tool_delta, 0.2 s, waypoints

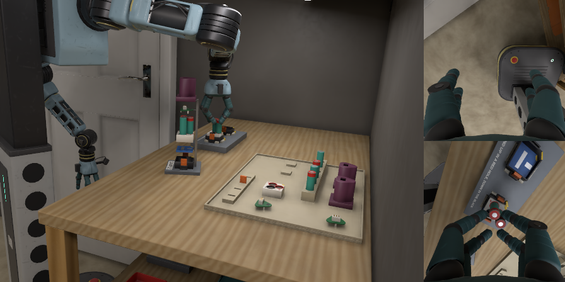R 27 267 1211, 1 100 0, 98 -1 17, 23, tips 19 -19 131, 19 20 131, -19 12 128, -19 -12 129. L -475 636 1429, 0 100 0, 64 0 -77, 112, tips 19 66 131, 19 -66 131, -19 -66 131, -19 66 131. Base. Camera 1224, 1 27 96, 100 -5 0

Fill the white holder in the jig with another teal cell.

R479510484500500488504t500497500i500502500m500509502r500491502 L500500500500500500500r500500500 B500500500
